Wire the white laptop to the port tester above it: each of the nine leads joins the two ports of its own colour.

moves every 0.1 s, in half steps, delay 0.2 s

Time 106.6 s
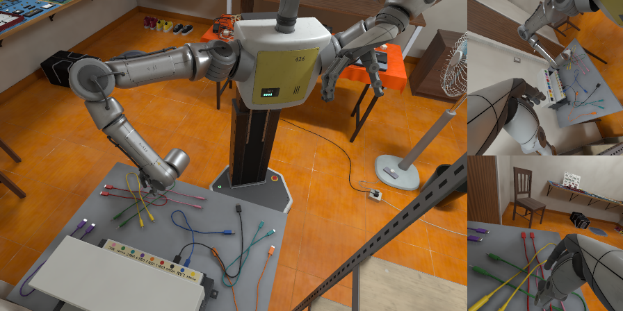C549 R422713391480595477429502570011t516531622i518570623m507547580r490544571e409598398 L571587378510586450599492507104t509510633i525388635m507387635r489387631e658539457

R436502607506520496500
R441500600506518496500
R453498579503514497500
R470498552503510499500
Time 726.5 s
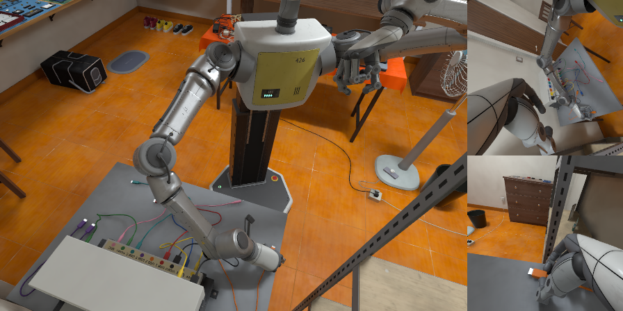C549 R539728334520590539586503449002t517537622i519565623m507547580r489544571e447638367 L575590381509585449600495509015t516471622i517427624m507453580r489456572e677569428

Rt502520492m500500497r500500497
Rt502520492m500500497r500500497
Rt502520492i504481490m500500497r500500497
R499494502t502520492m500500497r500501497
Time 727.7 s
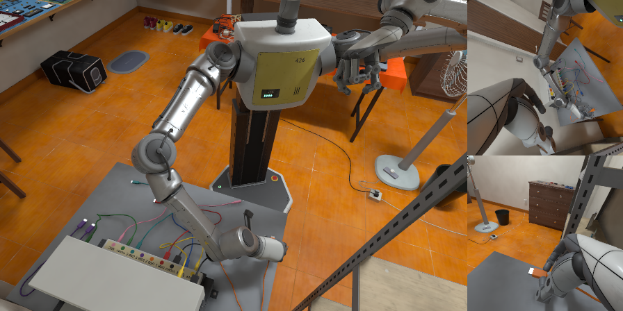C549 R539719340508590542597503475002t518538622i519565623m507548568r489546560e448632365 L575590381509585449600495509015t516471622i517427624m507453580r489456572e677569428

R502474549502432501500t501518493i502483491
R497476545502432501500t502520492i503481490
R493480543502432501500t502520492
R490482542502432501500t502520491
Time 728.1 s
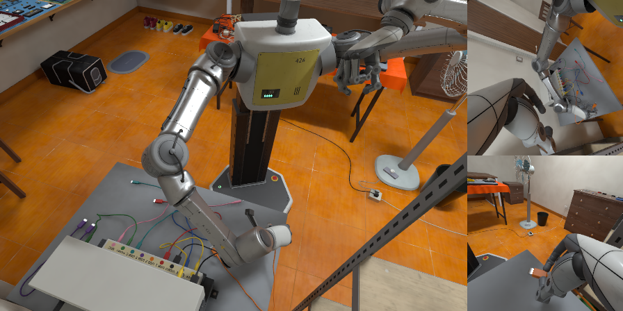C549 R539714349488590542598503522002t518538622i519564623m507548568r489547560e457629361 L575590381509585449600495509015t516471622i517427624m507453580r489456572e677569428

R490484542502432501500t502520491
R487484542500430500500t502520491i504481489
R489484543500430500500t502520491
R487482542501432503500t502520491
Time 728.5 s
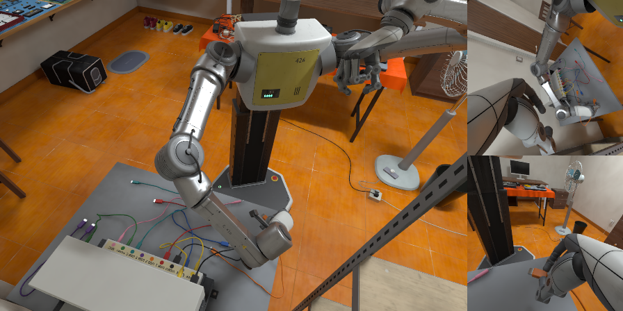C549 R536711357470590532577503564002t518538622i519564623m507548568r489547560e467626358 L575590381509585449600495509015t516471622i517427624m507453580r489456572e677569428

R485484542501432503500t502520492
R483486541502432501500t502520492
R481486537502432501500t502520492
R474488532499432502500t502520491
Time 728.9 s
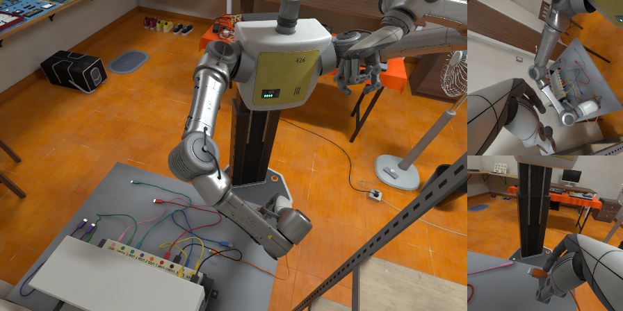C549 R533707364459590514538503592002t518538622i519564623m507548568r489547560e477622355 L575590381509585449600495509015t516471622i517427624m507453580r489456572e677569428

R470490528499432502500t501520491 L497500503
R466490526502432501500t501520491e537470497 L491512496506492501500
R465490524502434501500t501520491 L480532486517482501500
R464490521500432500500t501520491 L462560472534466502500
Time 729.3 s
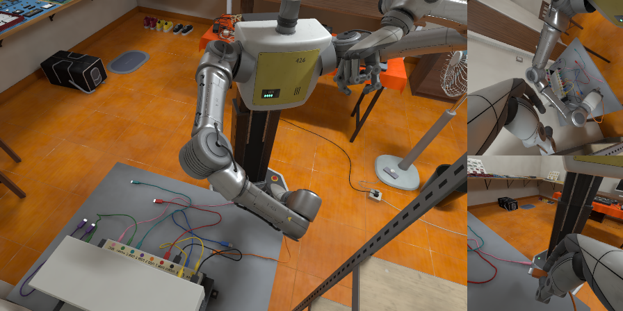C549 R528705370457590493491504600002t518538622i519564623m507548568r489547560e484617354 L575590381509586449599495509015t516471622i517427624m507453580r489456572e677569428

R461494522500432500500t501520492 L448586461548450505500
R460492521501432503500t501520492 L440602453557440506500
R460492521501434503500t501520491 L437612449561436506500
R463492518501434503500t501520491 L440618448561434506500e426542416
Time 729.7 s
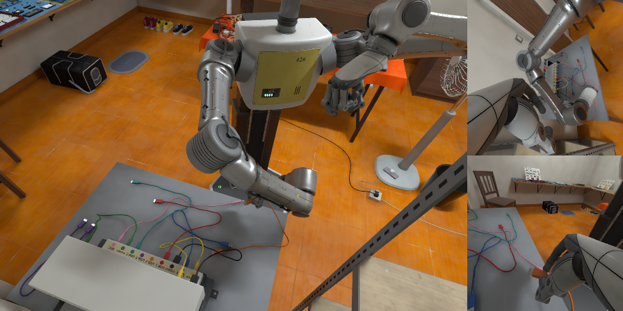C549 R521704373465590474446504584002t518538622i519564623m507548568r489547560e489610354 L568604376517596478594491534015t516471622i517427624m507453580r489456572e669569416

R465492515501434503500t501520491 L442620449561434506500e429552424
R467494509503434503500t501520491 L444620450561434506500e433566430
R467496505502436505500t501520491 L446622451563434507500e435578435
R467498500501436507500t501520492 L446626451562438504500
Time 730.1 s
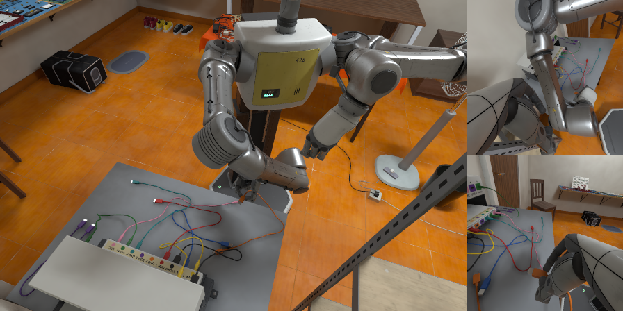C549 R514703375480590461414503550002t518538622i519564623m507548568r489547560e493605354 L556629367512595530570471565015t516471622i517427624m507453580r489456572e654577399

R469498497501436507500t501520492 L446626451559446501500
R469498497501438507500t501520492 L444626454556454497500
R467498496501438507500t501520491 L442626458554460496500
R467498496498438508500t501520491e525484503 L435626468555462495500
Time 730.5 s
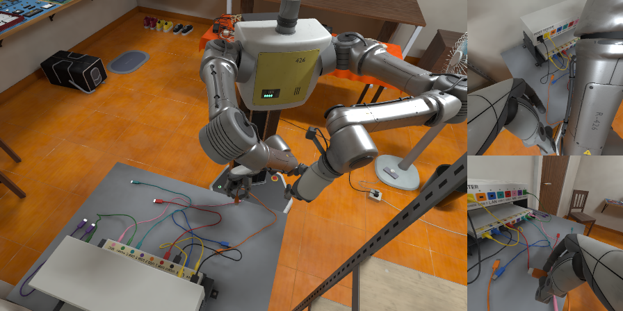C549 R508703374496590456400499507002t518538622i519564623m507548568r489547560e497601355 L544653358490572569542441568015t516471622i517427624m507453580r489456572e640593387

R469498495497440507500t501520491 L432626480555464495500
R477496498498452505500t501520492 L428622498555464495500
R484498501498466504500t501520492 L425620514555464495500e389610502
R491498500498482504500t501520492 L422608530553464496500e399600513
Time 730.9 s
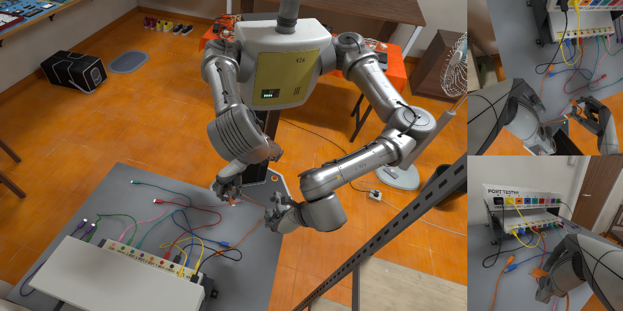C549 R502703373511590457407494464002t518538622i519564623m507548568r489547560e502599355 L530678353472540587524415547015t516471622i517427624m507453580r489456572e619615379

Rt500516494i503484492 L425592543548466496500e414590520
Rt500510496i502490495m500501499r500500499 L451556535532478497500
Rt499508497i501492496 L481522518
Rt499508497 L500500504
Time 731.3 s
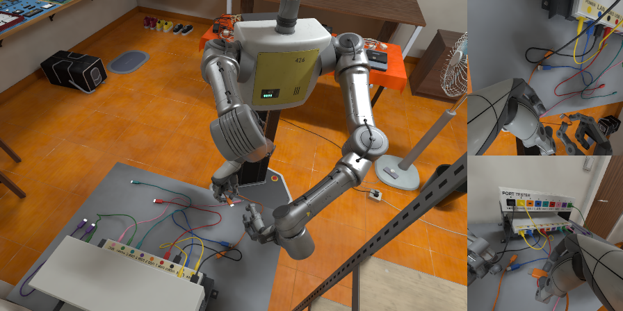C549 R500702372514590458412492454002t518538622i519564623m507548568r489547560e503599356 L513698359452508587513402516015t516471622i517427624m507453580r489456572e600636381

Rt500509497
Rt500509497m500500501r500500501
Rt500509497
Rt500509497 L501498503500498500500
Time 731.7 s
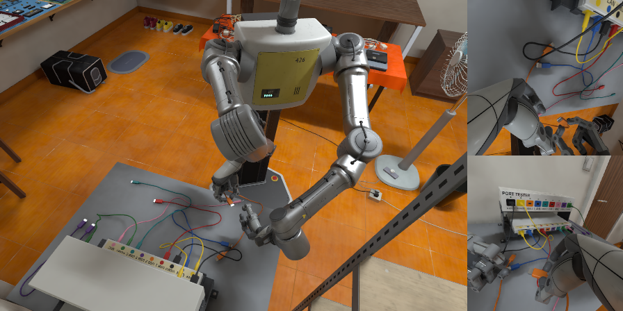C549 R500702373514590458412492454003t517537622i519564623m507549567r489547560e504599356 L512699359450506587513402514015t516471622i517427624m507453580r489456572e597639382

Rt500509497 L493506510506496501500
Rt500509497 L485516519513492500500
Rt500509497 L485516519512494499500
Rt500509497 L493506510
Rt500509497
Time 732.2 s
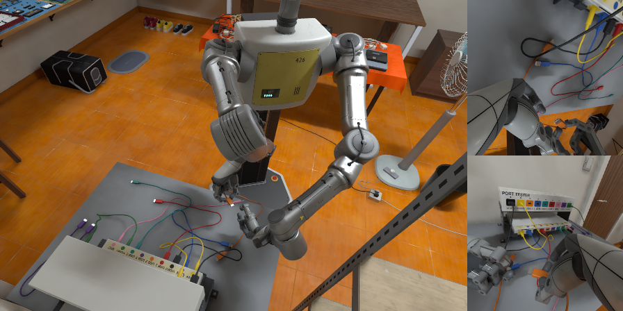C549 R500702373514590458412492454003t517537622i519564623m507549568r489547560e504599356 L510701361447501585512401509015t516471622i517427624m507453580r489456572e596641383

Rt500509497
Rt500509497 L500498504t500499500i500501500
Rt500509497 L488498517499502502500t501496500i501505500
Rt500509497 L473498534498504504500t501495500i501505500
Rt499509497 L470498541498504504500t500498499i500503499
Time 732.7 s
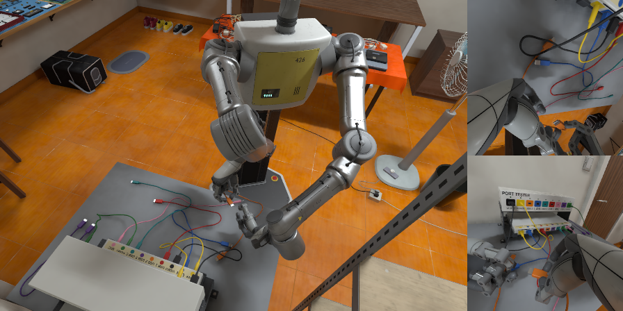C549 R500702373514590458412492454003t517537622i519564623m507549568r489547560e504599356 L509702362447501585511401508015t516471622i517427624m507453580r489456572e595642384

Rt499509497 L476498538t501492498i501508497m500500498r500500498
Rt499509497 L485498528t500499500i500501500m499500500r500501500
Rt499509497 L493498521t500495499i501505498m500500499r500500499
Rt499509497 Lt499502501i499497501m500500501r500500501
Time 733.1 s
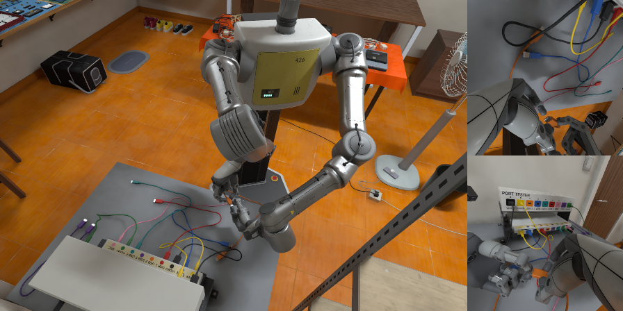C549 R500702373514590458412492454003t517537622i519564623m507549568r489547560e504599356 L503702368449500586513401508006t517466621i518433623m507453580r489456571e595643384

Rt499509497
Rt499509497 L501498503
Rt499509497
Rt499509497 Lt500499500
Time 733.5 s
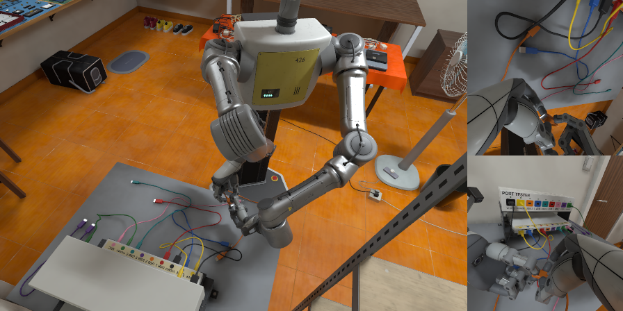C549 R500703373514590458412492454003t517537622i519564623m507549568r489547560e504599356 L502702370449500586514401508005t517465622i518434623m507453580r489456571e596644384

Rt499509497 L501496503t501496500i501504500
Rt499509497 L498496504
Rt499509497 Lt501496500i501504500
Rt499509497 Lt501496500i500504500
Rt499509497 Lt501496500i500504500
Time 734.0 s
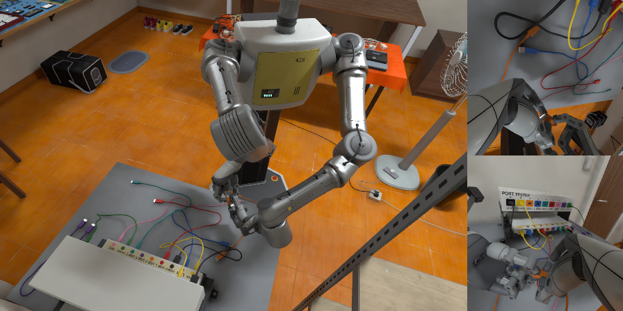C549 R500702373514590458412492454003t517537622i519564623m507549568r489547560e504599356 L502702371449500586514401508002t518462622i519435623m507453580r489456571e596643384

Rt499509497 Lt500499500i500501500
Rt499509497 Lt500496498i500504497m500500499r500500499
Rt499509497 Lt500492497i501508496m500500497r500500497
Rt499509496 Lt501490496i502510495m500500496
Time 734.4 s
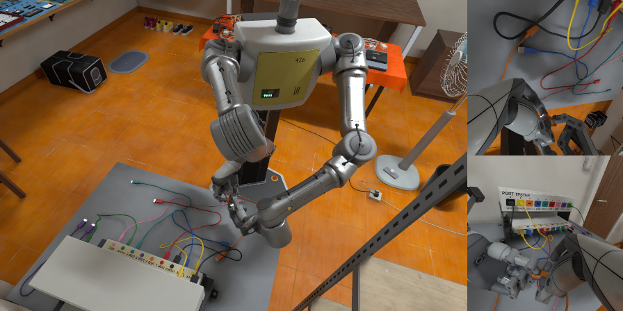C549 R500702373514590458412492454003t517537622i519564623m507549568r489547560e504599356 L502702371449500586514401508000t518460622i519437624m507453580r489456571e596644384

Rt499509496 Lt501491497r500500497
Rt499508497i501493497 Lt501490497i502510496m500500497r500500497
Rt500503499i501497499 Lt501490497m500500497r500500497
Rt500500501i500500501 Lt500490496m500500497r500500497
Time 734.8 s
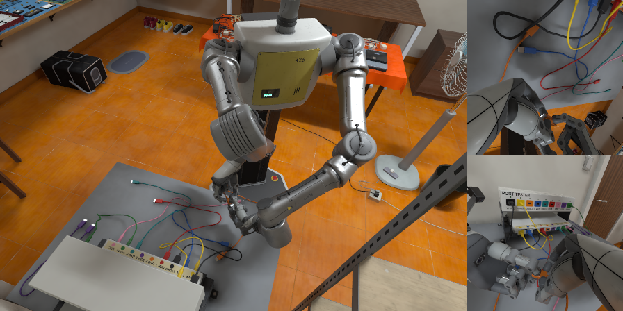C549 R500702372514590458412492454003t518537622i519564623m507549568r489547560e504599356 L502702371449500586514401508000t518459622i519439623m507453576r489456568e596644384

Rt500499500i500501500 Lt500491496m500500497r500499497
Lt500491496m500500497r500499497
Rt500499499i500501499 Lt500491496m500500497r500499497
Rt500498500i500502500 Lt500491496m500499497
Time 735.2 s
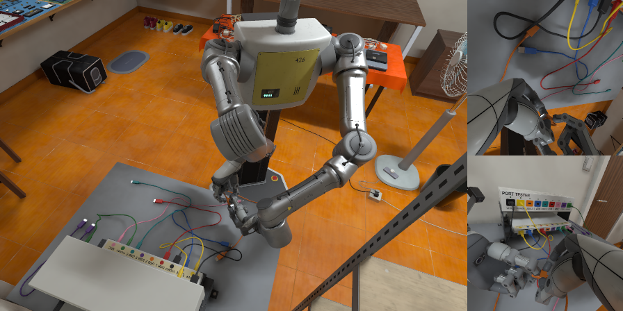C549 R500702373514590458412492454005t517536623i519566624m507549568r489547560e504599356 L502702371449500586513401508000t518458622i519438624m507453572r489456564e596644384

Rt499493500i499506500m500499502r500499502 Lt500491496r500499498
Rt499495500m500498507r500499505 Lt500491497m500499499
Rm500498508r500499506 Lt500490497m500499499r500499499
Rm500499508r500499506 Lt500490496
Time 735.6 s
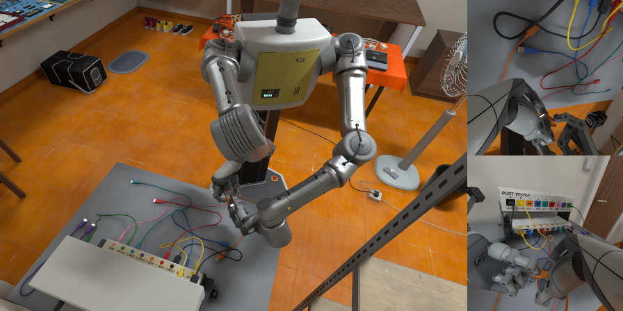C549 R500702373514590458412492454009t517533622i518569623m507549568r489546561e504599356 L502702371449500586514401508000t518459622i520439623m507452568r489455561e596644384

Rr500499505 Lt500490496r500499500
Rm499500503r500498504 Lt500490496
R499494506 L501498503501500498500t500490496
R498488510499502497500m500500501 L501498503502500496500t500490496
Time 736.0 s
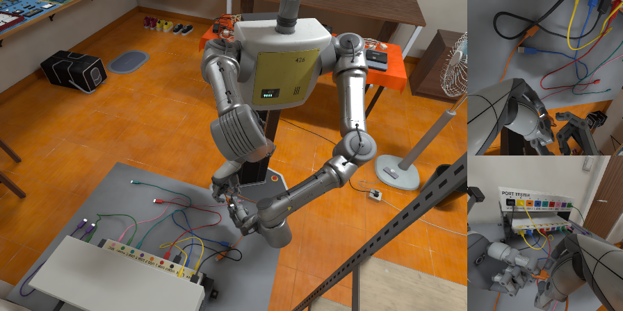C549 R500702373514590458412492454013t516530622i518572623m507547578r489545569e504599356 L502702371449500586514401508000t518459622i520439624m507451568r489454560e596644384

R496488509r500500501 Lt500490496
R498494505500502500500 Lt500490496
Lt500490496
R504498502 Lt500490496
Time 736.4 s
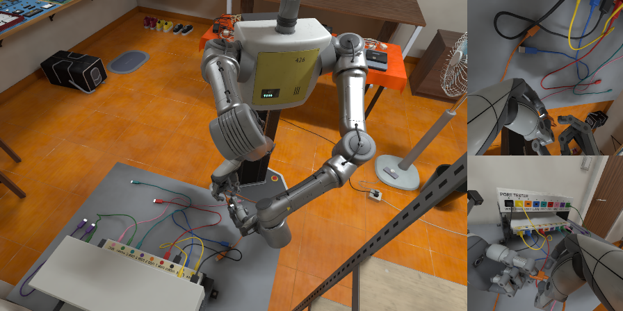C549 R500701374515589458411493455013t516530622i518572623m507547579r489543571e503599355 L502702370449500586512401508000t518459622i520439624m507451568r489453560e595643384

Lt500490496
Rt499498502i499503504 Lt500490496
Rt497489509i498514511 Lt500490496
Rt495475512i498528512 Lt500490496i501510495
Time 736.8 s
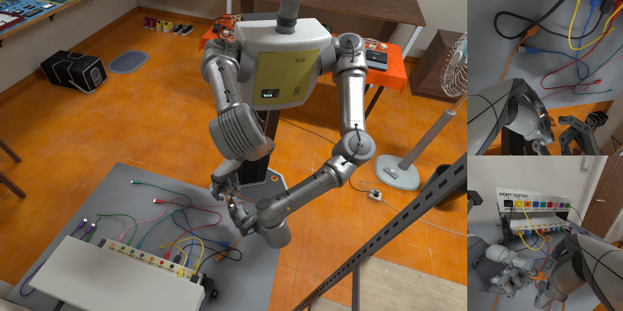C549 R500701374514589458411493455013t516530622i518572623m507547579r489543571e503598356 L502702370449500586512401508000t518459622i520439624m507451568r489453560e595643384

Rt494467508i500529506m500500501 Lt500491496
R501498503t495473502i501522500 Lt501490496
Ri501511498 Lt500490496
Rt499494499 Lt500490496
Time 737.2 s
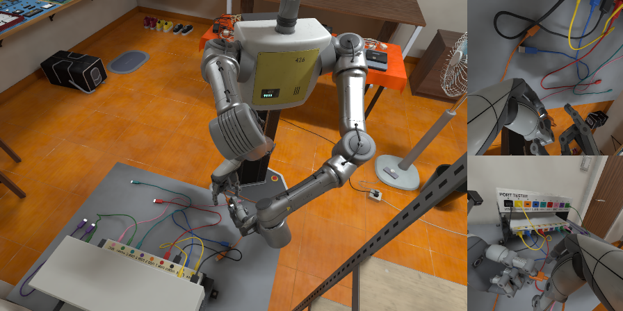C549 R500701374514589458411493455052t511505635i515601636m507547580r489543571e503598356 L502702371449500586512401508000t518459622i519439623m507451567r489453560e595643384

Lt500490496
Ri500501500 Lt500490496
Rt500501500i500495501 Lt500490496
Rt501504501i500491501 Lt500490496
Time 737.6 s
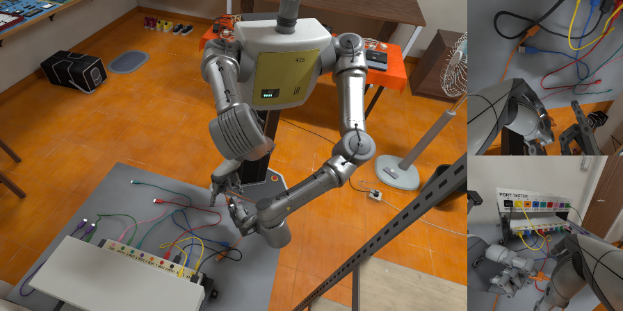C549 R500701374514589458411493455073t509490633i516612634m507547580r489543571e503598356 L502702371449500586512401508000t518459622i519439623m507451567r489453560e595643384

R504498502t501507501i500489501 Lt500490497
Rt502510501i500490500 Lt500490497
Ri500490500 Lt500490496
Ri500490500 Lt500490496
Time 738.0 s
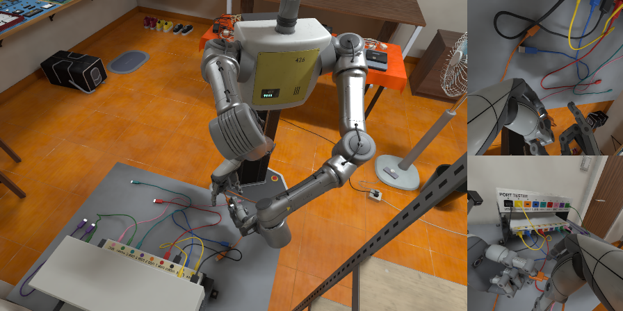C549 R500701374514589458411493455065t509493634i516603635m507547580r489543571e503598356 L502702371449500586512401508000t518459622i519439623m507451567r489453560e595643384

Rt501503499i500490500 Lt500490496
Rt501506500i500489500 Lt500490496
Rt502509500i500489500 Lt500490496
Rt502510500i500489500 Lt500490496
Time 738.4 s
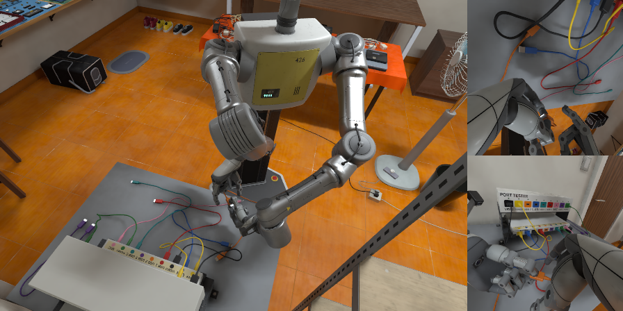C549 R500701373514589458411493455049t511502634i516589636m507547580r489543571e503598356 L502702371449500586512401508000t518459622i519439623m507451567r489453560e595643384

Rt502509500i500490500 Lt500490496
Rt502509500i500495500 Lt500490496
Rt502509500i500496500 Lt500490496
Rt502509500 Lt500490496
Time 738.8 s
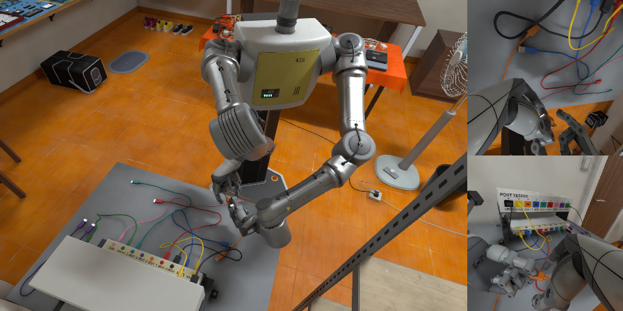C549 R500701373514589458411493455031t513514634i516575636m507547580r489543571e503598356 L502702371449500586512401508000t518459622i519439623m507451567r489453560e595643384

Rt502509500 Lt500490496
Rt500502499i500496499 Lt500490496
Rt501511497i502487496m500500497r500501498 Lt500490496
R500498504499502502500t500502500i500497500m500501500r500501500 Lt500490496
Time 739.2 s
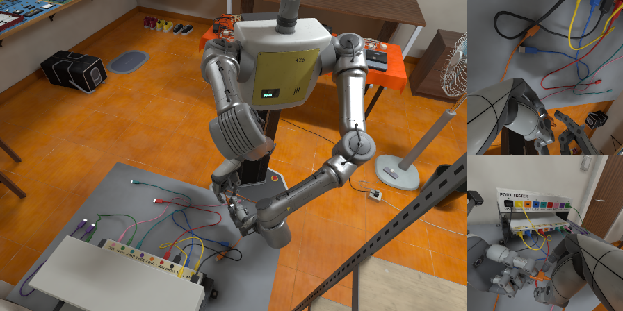C549 R500701373514589458411493455018t514525634i517572636m507547580r489543571e503598356 L502702371449500586512401508000t518459622i519439623m507451567r489453560e595643384

R498500508498502505500t500502501r500500501 Lt500490496
R498500510497502507500t500500501i499506501r500499501 Lt500490496
Rt500503500 Lt500490496
Rt500505499i500494499m500499499r500500499 Lt500490496
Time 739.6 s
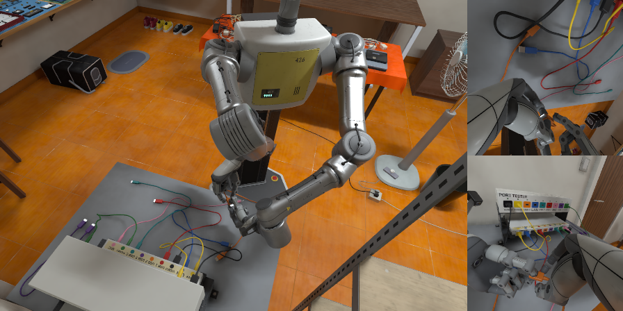C549 R500701374513589457411491456011t515530634i517567635m507547580r489544571e504599356 L502702371449500586512401508000t518459622i519439623m507451567r489453560e595643384

Rt500500501i500501500m500499500 Lt500491496
Rt500502500i500499500 Lt499491496
Rt501513497i502490497m500500498r500500498 Lt499490497
Rt500502500i499500500m499500500r500500501 Lt499490497
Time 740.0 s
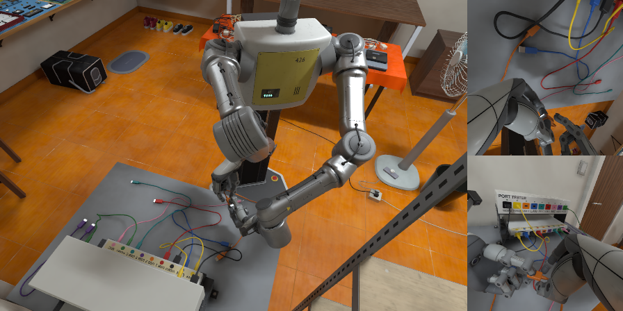C549 R499701374511589456411489456007t516533634i517566635m507547580r489543571e505601356 L502702371449500586512401508000t518459622i519439623m507451567r489453560e595643384

R502498505t500506499i500495499m500500499r500500499 Lt499490496
R500498504500496500500t501516495i502486495m500500497r500501497 Lt499490496
R500498504500494500500t502525490i504477490r500500497 Lt499490496
Rt502521492i504481492m500500497r500500497 Lt499490496
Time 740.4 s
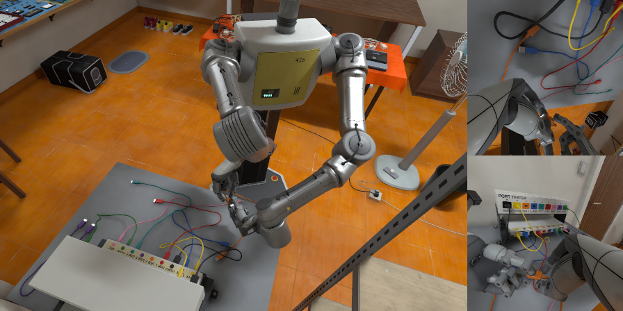C549 R499701375511589456411489456004t516536634i517565634m507547579r489543571e505601356 L502702370449500586512401508000t518459622i519439623m507451567r489453560e595643384

R502498501500498500500t501514495i502488496m500500497r500500497 Lt499490496
Rt501516493i503486494m500500497 Lt499490496
Rt502520492i503482492m500500497r500501497 Lt499490496
Rt502522491i503480491m500500497r500501497 Lt499490496
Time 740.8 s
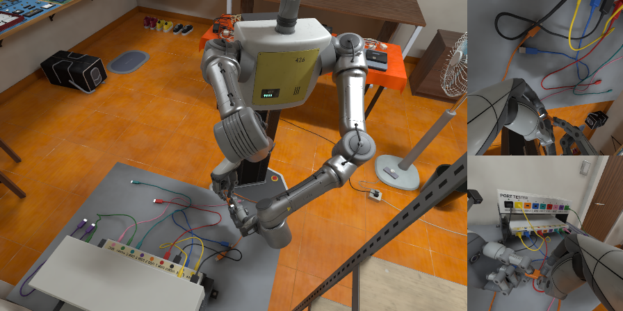C549 R499701375512589457412490454000t517542632i519559633m507547575r489544566e505601356 L502702370449500586512401508000t518459622i519439623m507451567r489453560e595643384

Rt502521491m500500497r500501497 Lt499490497
Rt502521491m500500497r500501498 Lt499490497
R504498502t502521491i501478490m500501497r500501498 Lt499490497
Rt502521491 Lt499493498i501507497
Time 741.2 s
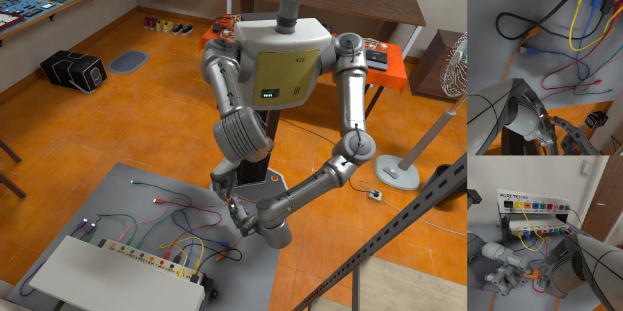C549 R499701375512590457412490454000t518544632i521560634m507547571r489545562e505601356 L502702370449500586512401508000t518459622i519439623m507451567r489453560e595643384

Rt502522491m500501499r500501499 Lt499495499i501505498
Rt502523490 Lt499496499i501504499
Rt502523490i504478490 Lt498497499i500503499m500500501r500501501
Rt502523490 Lt498497499i500502499m500501503r500501502
